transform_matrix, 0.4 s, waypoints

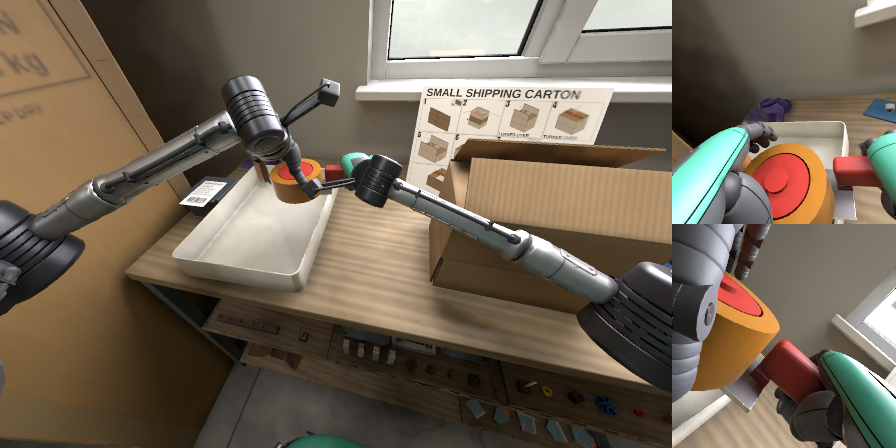R 650 114 109, 42 15 -89, 83 33 45, 0, tips 23 65 106, 21 68 126, 5 30 80, -8 26 74, -17 26 81. L 581 208 178, 28 -14 -95, -78 -61 -14, 96, tips 15 25 116, 21 -119 116, 4 -120 117, -12 -120 114, -28 -117 93. Base. Head 14 30. Camera 190 22 426, 70 20 -68, 23 -97 -5
right matrix: -0.361 0.833 0.419 0.650 0.932 0.328 0.153 0.114 -0.010 0.446 -0.895 0.109; gripper: 0.000; thumb: 0.023 0.065 0.106; index: 0.021 0.068 0.126; middle: 0.005 0.030 0.080; ring: -0.008 0.026 0.074; little: -0.017 0.026 0.081
left matrix: 0.558 -0.781 0.282 0.581 -0.781 -0.608 -0.139 0.208 0.280 -0.143 -0.949 0.178; gripper: 0.096; thumb: 0.015 0.025 0.116; index: 0.021 -0.119 0.116; middle: 0.004 -0.120 0.117; ring: -0.012 -0.120 0.114; little: -0.028 -0.117 0.093
base: 0.000 0.000 0.000
head: 0.238 0.527

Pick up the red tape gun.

right matrix: -0.361 0.836 0.413 0.649 0.932 0.323 0.163 0.114 0.003 0.444 -0.896 0.110; thumb: 0.025 0.078 0.096; index: 0.021 0.058 0.123; middle: 0.005 0.030 0.077; ring: -0.008 0.026 0.073; little: -0.013 0.024 0.077
left matrix: 0.558 -0.780 0.283 0.555 -0.781 -0.609 -0.139 0.220 0.280 -0.144 -0.949 0.293; little: -0.028 -0.116 0.093
head: 0.237 0.525
